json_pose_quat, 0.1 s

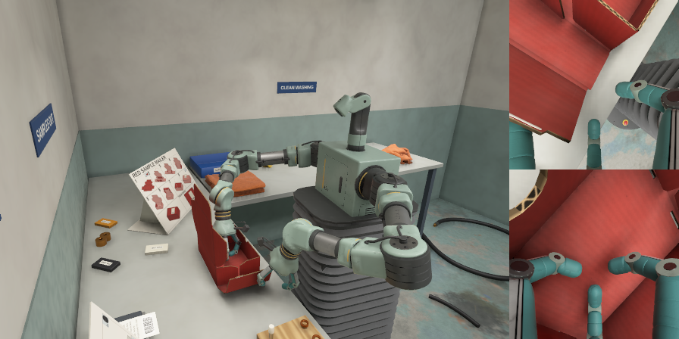R 518 -20 4, 3 33 -94, 91 38 16, 33, tips 0 -24 128, 23 13 132, -19 12 129. L 402 181 43, 12 -40 -91, -33 -88 35, 63, tips 0 37 140, 35 -23 143, -34 -20 141. Base. Camera 719 945 701, -29 -90 -33, -95 30 2
{"right": {"position": [0.518, -0.020, 0.004], "rotation": [0.080, -0.539, -0.826, -0.147], "gripper": 0.033, "thumb": [0.000, -0.024, 0.128], "index": [0.023, 0.013, 0.132], "middle": [-0.019, 0.012, 0.129]}, "left": {"position": [0.402, 0.181, 0.043], "rotation": [0.195, 0.965, -0.150, 0.095], "gripper": 0.063, "thumb": [0.000, 0.037, 0.140], "index": [0.035, -0.023, 0.143], "middle": [-0.034, -0.020, 0.141]}, "base": [0.000, 0.000, 0.000]}

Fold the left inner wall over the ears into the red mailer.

{"right": {"position": [0.518, -0.020, -0.009], "rotation": [0.079, -0.537, -0.826, -0.151], "gripper": 0.038, "thumb": [0.000, -0.027, 0.132], "index": [0.023, 0.014, 0.133], "middle": [-0.024, 0.014, 0.133]}, "left": {"position": [0.403, 0.176, 0.060], "rotation": [0.172, 0.945, -0.243, 0.135], "gripper": 0.068, "thumb": [0.000, 0.040, 0.143], "index": [0.039, -0.022, 0.146], "middle": [-0.036, -0.021, 0.144]}}
